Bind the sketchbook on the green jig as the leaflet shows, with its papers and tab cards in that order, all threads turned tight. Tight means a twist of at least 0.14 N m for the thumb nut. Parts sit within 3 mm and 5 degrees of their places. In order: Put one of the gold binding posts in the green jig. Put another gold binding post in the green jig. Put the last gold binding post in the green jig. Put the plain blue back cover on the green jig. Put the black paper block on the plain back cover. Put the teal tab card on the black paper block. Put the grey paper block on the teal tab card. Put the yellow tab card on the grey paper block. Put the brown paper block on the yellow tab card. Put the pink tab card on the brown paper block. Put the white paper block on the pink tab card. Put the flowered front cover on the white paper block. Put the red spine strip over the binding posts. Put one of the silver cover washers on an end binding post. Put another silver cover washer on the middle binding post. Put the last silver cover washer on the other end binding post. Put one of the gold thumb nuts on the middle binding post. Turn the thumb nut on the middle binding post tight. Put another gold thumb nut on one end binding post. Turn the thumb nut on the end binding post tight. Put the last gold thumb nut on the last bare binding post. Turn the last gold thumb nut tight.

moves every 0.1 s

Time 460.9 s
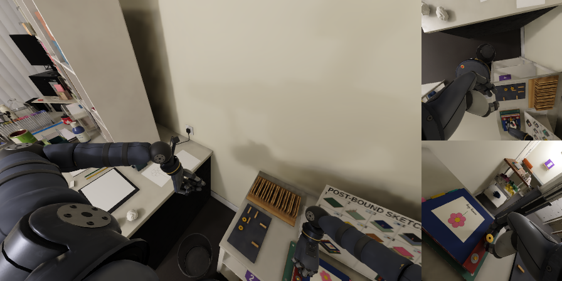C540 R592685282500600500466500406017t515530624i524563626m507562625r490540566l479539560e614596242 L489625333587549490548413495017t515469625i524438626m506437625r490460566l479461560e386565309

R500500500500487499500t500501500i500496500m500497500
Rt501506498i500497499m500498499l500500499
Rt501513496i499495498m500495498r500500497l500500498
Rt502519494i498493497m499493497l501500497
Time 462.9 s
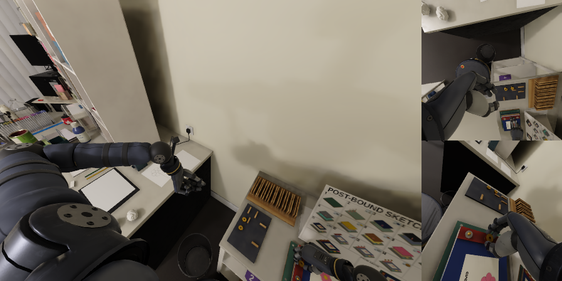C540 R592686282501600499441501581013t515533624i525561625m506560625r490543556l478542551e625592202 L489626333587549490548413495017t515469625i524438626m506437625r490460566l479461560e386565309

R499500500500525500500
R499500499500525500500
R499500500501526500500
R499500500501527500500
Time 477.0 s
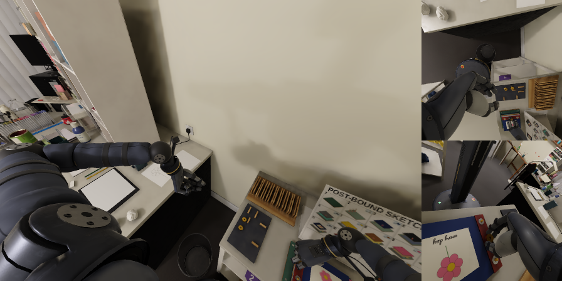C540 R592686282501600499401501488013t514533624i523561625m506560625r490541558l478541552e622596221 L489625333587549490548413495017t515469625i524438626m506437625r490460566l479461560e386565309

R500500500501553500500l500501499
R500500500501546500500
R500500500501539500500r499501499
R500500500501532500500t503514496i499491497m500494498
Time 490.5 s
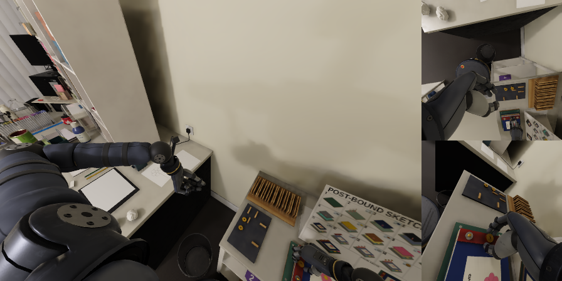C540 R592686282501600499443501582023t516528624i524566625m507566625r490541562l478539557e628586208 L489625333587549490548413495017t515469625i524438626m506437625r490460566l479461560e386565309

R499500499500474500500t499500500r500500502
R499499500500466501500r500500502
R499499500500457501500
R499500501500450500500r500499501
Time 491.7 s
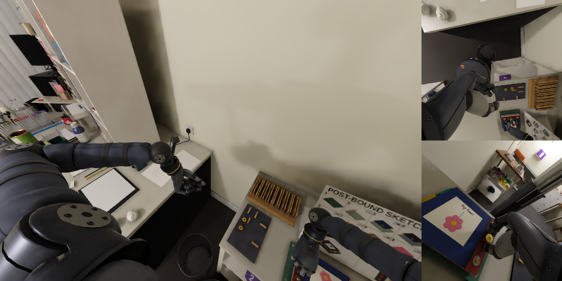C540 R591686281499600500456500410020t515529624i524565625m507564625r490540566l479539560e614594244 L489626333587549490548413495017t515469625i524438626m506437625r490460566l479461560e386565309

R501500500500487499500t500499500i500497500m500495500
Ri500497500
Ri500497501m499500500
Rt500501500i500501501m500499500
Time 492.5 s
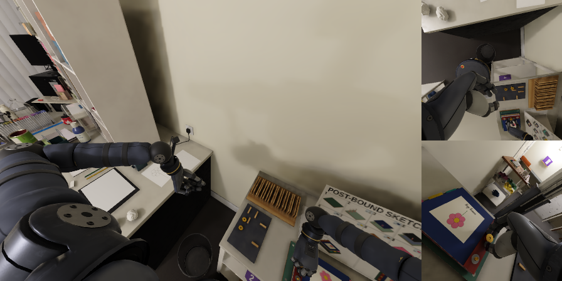C540 R591686282500600500455500411015t515531624i523562624m506561625r490540564l479539558e614593245 L489625333587549490548413495017t515469625i524438626m506437625r490460566l479461560e386565309

R500500499500544500500t501510497i500496499m500493497r500500497l501501497e513501474
R501500499500552500500t502512497i499495499m500494498
R501500499500555500500t504513496i499493498m500494498r500500497
R501500498501556500500t506515496m499493497r500500497l500500498e516497454
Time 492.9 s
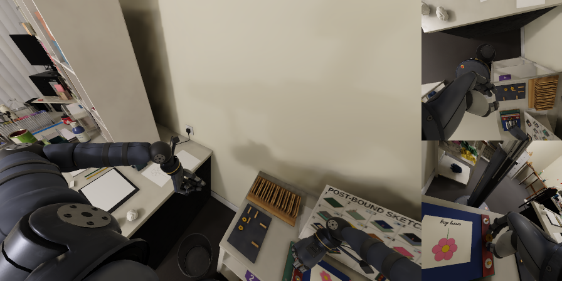C540 R591686282500600499407500464012t511533623i524561625m506558625r490540561l479540555e620594231 L489625333587549490548413495017t515469625i524438626m506437625r490460566l479461560e386565309

R501500497501556500500t508516495i499492497m499493497l500500498
R501500497500554500500r500501497l500500498
R500500495500551500500t511513496i498491497m500496499l500501498e510490460
R499500495501544500500t508513496i498492498m500496499e508489470
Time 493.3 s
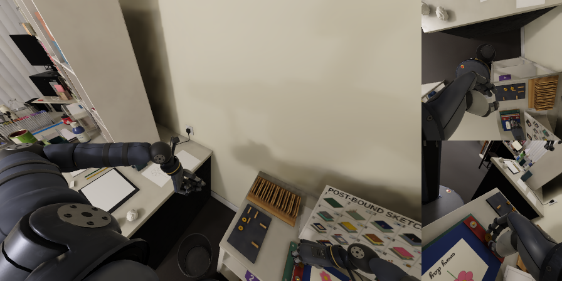C540 R592687282501600499406501534005t508537622i524561625m505553623r491541558l479540553e625591213 L489626333587549490548413495017t515469625i524438626m506437625r490460566l479461560e386565309

R499500495501535500500t509512497m500497499r499501499e506489480
R498501495500527500500t508510497l500501499
R497501495500522500500t508506499i499493498m500498499r499501499
R496500495500519500500t508503500i499494499m501500500r500501499
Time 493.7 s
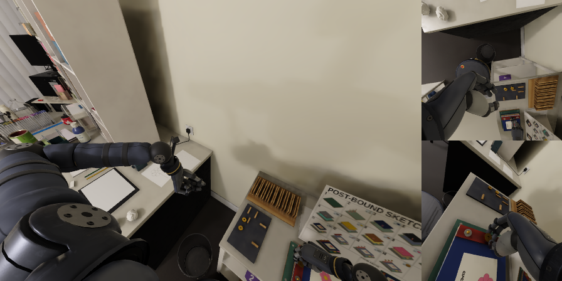C540 R592687282501600500434501575003t508539622i524562625m505552623r490542557l478542551e627587208 L489626333587549490548413495017t515469625i524438626m506437625r490460566l479461560e386565309

R496500495500517501500t508501501i499496499m500501501
R495500496500515501500t508500501i499497499m500502501r500501500
R495500496499514500500t508499501i499498499m500502501r500500501l500500501
R496501496499514500500t509498501m500502501r500500502l500499502
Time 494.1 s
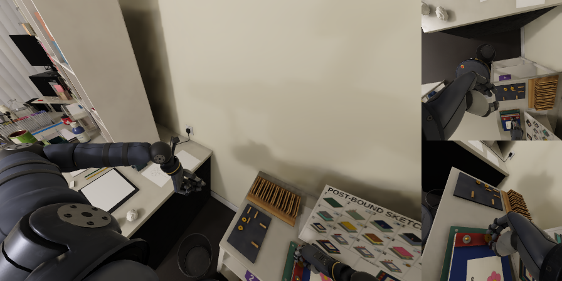C540 R592686282500600500458500591005t506537622i524561625m506554624r490543556l478542551e626589203 L489626333587549490549413495017t515469625i524438626m506437625r490460566l479461560e385565309

R496501496500515500500t509497502i500499500m500502501r500499503l501499503
R495501496500516500500r500499504l501499503
R496501498500517500500t504502500l501499503
R496501498500520500500
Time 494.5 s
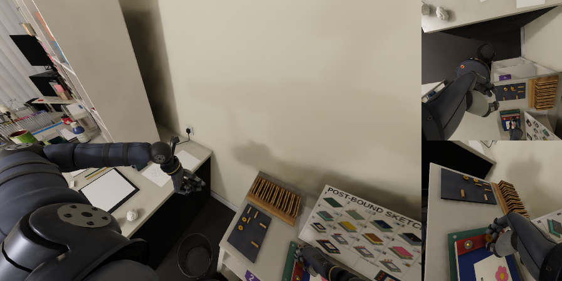C540 R592687282500600500481500598014t511531625i524562626m506558625r490541560l479540555e621596195 L489626333587549490548413495017t515469625i524438626m506437625r490460566l479461560e386565310

R497501499500523500500t503503499i500499499r500500501
R497501499500527499500r500500501
R498501499500532499500t502504499m501497499e476527488
R498500499500537499500t500508498i499498500m500495498
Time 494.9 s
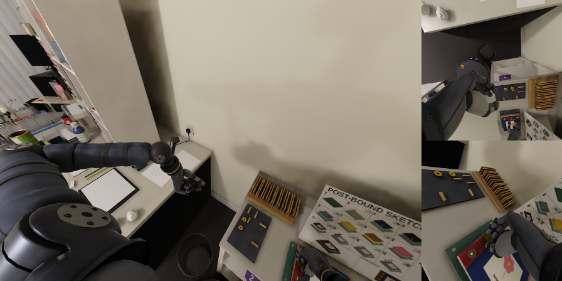C540 R592687282500600500521501598014t512531624i524562625m506560626r490541562l479540556e612607188 L489626333587549490548413495017t515469625i524438626m506437625r490460566l479461560e386565309

R498500500500542499500t499513496i499497499m500492496r500500498l500500498
R497501500500547500500t500515495i499496499m499491495r500500497
R497500501500551499500t502512496m500493496e452540514
R498500501500552499500i499495499m500493497r500501497l500501498
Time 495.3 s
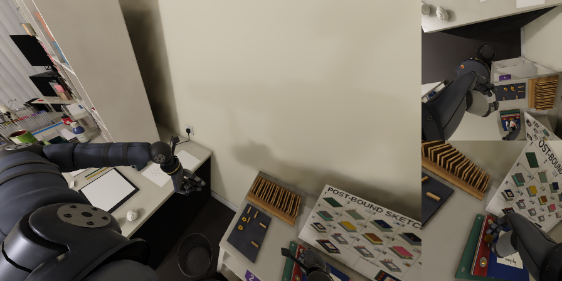C540 R592687281500600500579500562009t506535622i524561625m506557624r490541559l479540554e595622190 L489625333587549490549413495017t515469625i524438626m506437625r490460566l479461560e386565310

R497499502500551499500t506510497i499495499m500493497l500501498
R497499502500548499500t510511498i499493498m500494498e454526534
R497500502500545500500t511509498m499496499r499501498l500501498
R497499503500536500500t511507499i499494498
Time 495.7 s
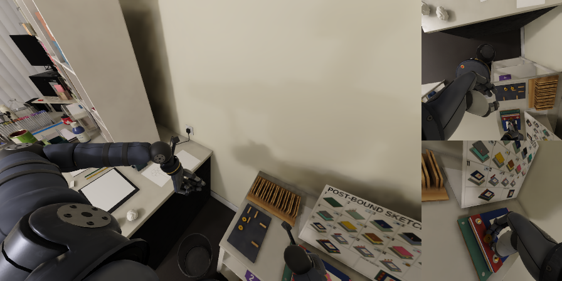C540 R592687281500600500600500494003t505538622i524559625m506554624r490542557l478541552e576633202 L489625333587549490549413495017t515469625i524438626m506437625r490460566l479461560e386565310

R497499504499525500500t510504500i499497499m500498499
R498499505499513500500t510501501i499498500m501500500
R498499505500505500500t510499501m500501500l501500501
Rt510498502i500499500m500501501r500500501
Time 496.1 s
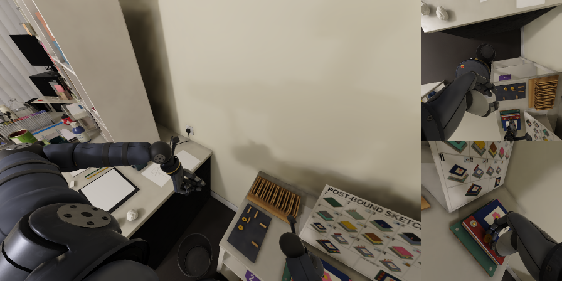C540 R591687281500600499595500470004t506539622i524560625m506554624r490543556l478542551e570635208 L489625333587549490548413494017t515469625i524438626m506437625r490460566l479461560e386565310

Rt509497502m500501501r500499503l501499502
R500500501500500500500t509497502i500499500m500502501r500499504l501499503
Rm500501500r500499504l501499503
Rl500499503
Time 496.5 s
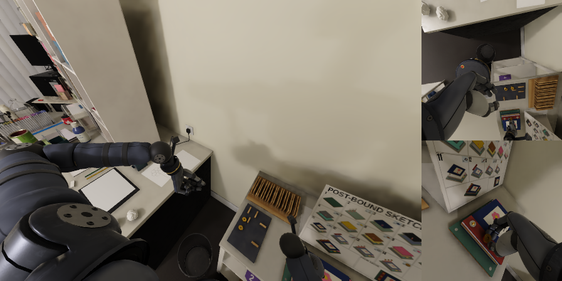C540 R591687280500600499595500469008t508535623i524561626m506556625r490542560l479541554e570635208 L489625333587549490548413494017t515469625i524438626m506437625r490460566l479461560e386565310

Rr500499502
R500500500500500500500
hold
Rt502503499i499499499
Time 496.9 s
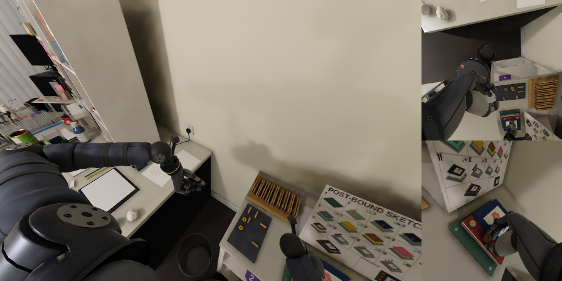C540 R591686280500600500595500469012t512532625i524561626m506556624r490541562l478540556e570635207 L489625333587549490548413495017t515469625i524438626m506437625r490460566l479461560e386565309

hold
hold
R500500503500498500500t501502500i500499500
R499500506500495500500t500500501
R499500505500489500500t500498500i501501500m500502500
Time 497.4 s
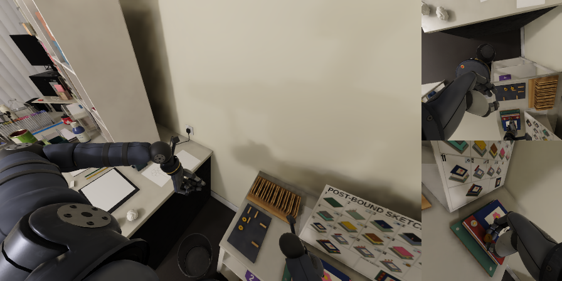C540 R591687281500600499596499472013t512531625i524562626m506556625r490541562l478540556e570635208 L489625333587549490548413495017t515469625i524438626m506437625r490460566l479461560e386565310

R500500503501481500500t500497500i500503500m500503500
R500499503501467501500t500496500i500504500m500504500
R500499502500456501500t501496500i500505500m500508500r500500501l500500501e540483467
R499500499500451500500t502498500i500502500m500507500r500500502l500500502
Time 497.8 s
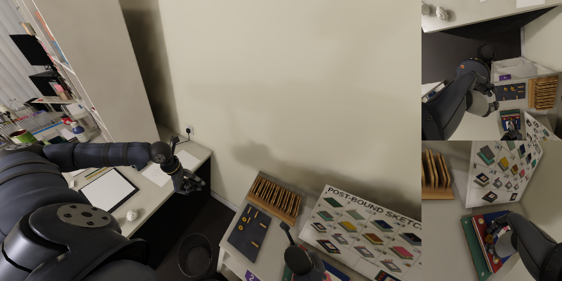C540 R591686282500600500600500509020t512528625i524565626m506561625r490541562l478540556e581631198 L489625333587549490548413495017t515469625i524438626m506437625r490460566l479461560e386565309

R499500499500452500500t503499500m501507500
R499500499500463501500t502500500m500502500r500500502
R500500499500476501500t502507500i500495500m500496500r500499503l501499502
R500500500500488500500t501507500i500494500m500489501
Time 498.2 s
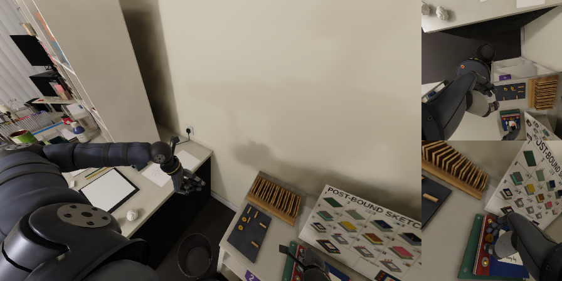C540 R591686282500600499576500565025t514527625i524567626m506567625r490541564l478540558e595622189 L489625333587549490548413495017t515469625i524438626m506437625r490460566l479461560e386565310

Ri500494500
Rt500501500i500494500m500495500
R500500499501500501500t501508498i499496499m500498498
Rt502519493i498492497m499493495r500501498l500501498
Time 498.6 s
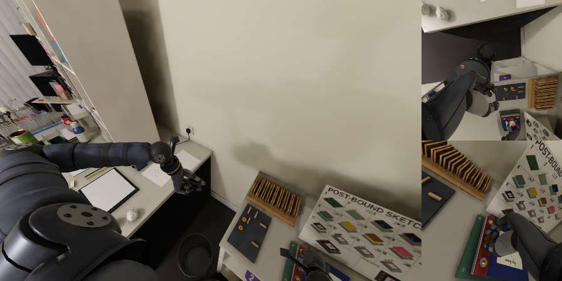C540 R591686281500600500571500570015t515531625i525561626m506561626r490540566l479539559e596621188 L489625333587549490548413495017t515469625i524438626m506437625r490460566l479461560e386565309

R499500499500502500500t503528488i497488495m499488493r500500497l501500497e502500502
R500500500500508500500t502519493i498491496m499491495l501501497e495505505
R501500500500517500500t503519493i498490496m500490495r500500497l501501497
R501499500500530500500t504522492i498489496m500489495r500500497
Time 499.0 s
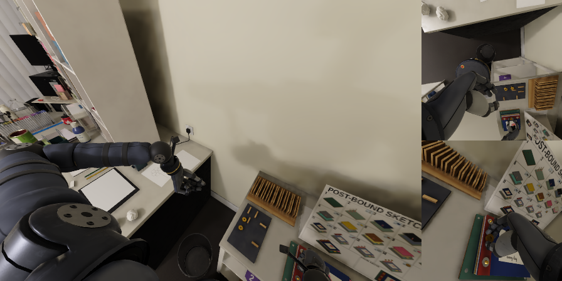C540 R591686281500600500580500561012t513533624i524561625m506561625r490540563l479540556e593623189 L489625333587549490548413495017t515469625i524438626m506437625r490460566l479461560e386565309

R501499500500538500500t506526490i497488496m500487495l500500498
R500500500499533499500t507528488i497486495m499486494r500500497l500500498e470518522
R500499500499523499500t510528488i497487495m499486493l500500498
R500499501500512500500i497486494m499488494r500501497l500501498
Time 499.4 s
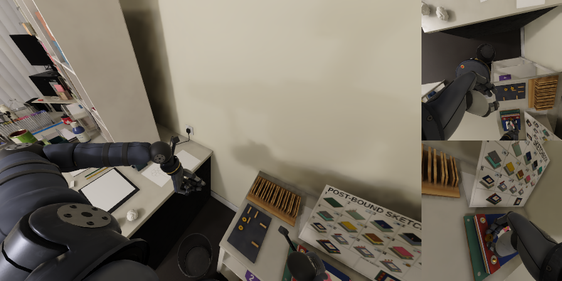C540 R591687281500600500598500521010t510535623i524561625m506559625r490540560l479540554e581631197 L489625333587549490548413495017t515469625i524438626m506437625r490460566l479461560e386565309

Ri497485494l500501498
hold
Rt511527488m500490495r500501498l500501499
hold
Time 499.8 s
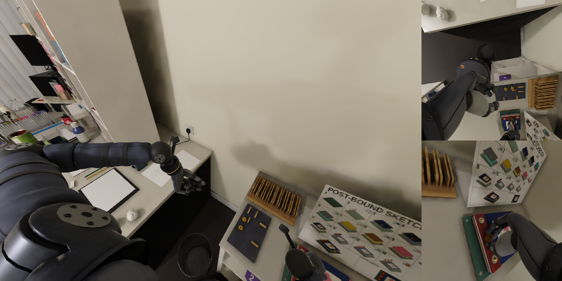C540 R591687281500600500599500515009t511535623i525561625m505557624r490541557l478541552e580632198 L489625333587549490548413495017t515469625i524438626m506437625r490460566l479461560e386565310

hold
Rt506514496i498492498m500496498
Rt499500500i500499500m500499500r500499501
Rt500499500i500501500m500501500
Rt500498500i500503500m500502500
Rt501497500i500504500m500504500
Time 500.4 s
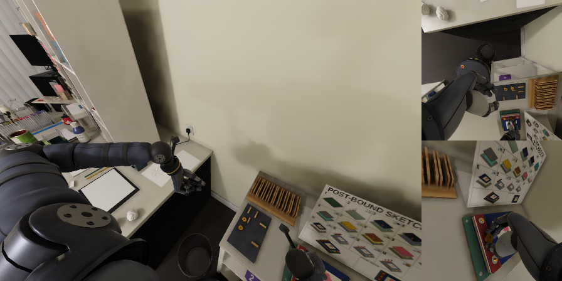C540 R591686281500600500599500515015t510531624i525563625m505560624r490540557l478542551e580632198 L489625333587549490548413495017t515469625i524438626m506437625r490460566l479461560e386565309

Rt502495500i500505500m500506500r500500502l500499502
Rt504495500i499503500m501507500l500499503
Rr500501505l501498505
Rt503499500m501502501r500500504l500499503
